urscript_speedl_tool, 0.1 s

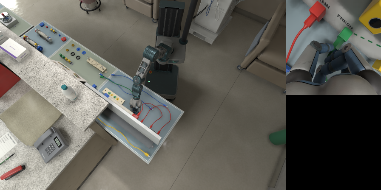R -111 1403 466, -13 85 -52, -77 24 59, 3, tips 0 -11 157, -17 0 125, 0 10 158, 23 0 95. Base. Camera 2247, -3 91 41, 100 3 0

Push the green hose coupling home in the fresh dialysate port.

speedl(in_tool([-0.022, 0.001, -0.010, 0.00, 0.00, 0.00]), a=5)
rq_move(255)
set_thumb([0.000, 0.034, 0.000])
set_index([0.000, 0.000, 0.000])
set_middle([0.000, -0.017, -0.010])
set_ring([0.000, 0.000, 0.000])
set_base([0.000, 0.000, 0.00])
